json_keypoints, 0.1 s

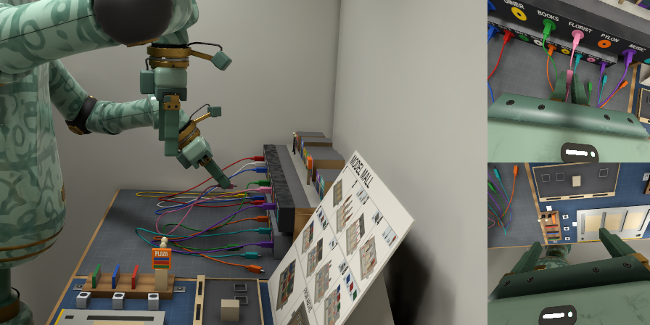R 325 -177 299, 0 0 -100, 0 -100 0, 110. L 482 202 128, 65 -4 -76, -7 -100 -1, 11. Base. Camera 222 -1349 539, 19 96 -23, 98 -18 3
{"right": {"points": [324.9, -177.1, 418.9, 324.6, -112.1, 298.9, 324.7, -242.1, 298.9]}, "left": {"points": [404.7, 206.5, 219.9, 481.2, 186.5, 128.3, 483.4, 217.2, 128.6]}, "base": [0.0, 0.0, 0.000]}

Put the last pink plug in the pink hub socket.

{"right": {"points": [325.0, -177.3, 418.8, 324.8, -112.2, 298.9, 324.8, -242.2, 298.8]}, "left": {"points": [396.3, 162.3, 215.3, 471.9, 142.8, 123.6, 474.6, 162.6, 123.8]}, "base": [0.1, 0.0, 0.000]}
